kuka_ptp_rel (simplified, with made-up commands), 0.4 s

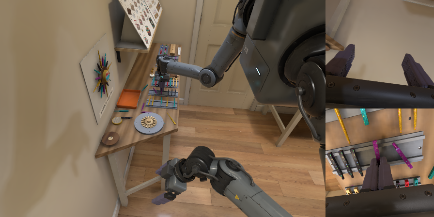R joints 12 5 36 73 33 -84 22, 388 -529 38, 0 0 -100, 100 -1 0, 6. L joints -18 46 -44 130 31 -63 31, 330 210 156, 56 0 -83, 0 100 0, 94. Torso joints 670. Base. Camera 305 520 794, 5 -74 -67, -100 -9 3

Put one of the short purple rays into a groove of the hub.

R: PTP_REL {A1 -5.96, A2 -4.40, A3 -12.87, A4 9.49, A5 11.82, A6 -2.42, A7 10.05}
R: GRIP(0.0)
L: PTP_REL {A1 0.11, A2 -0.12, A3 -0.14, A4 -0.05, A5 0.16, A6 -0.02, A7 -0.15}
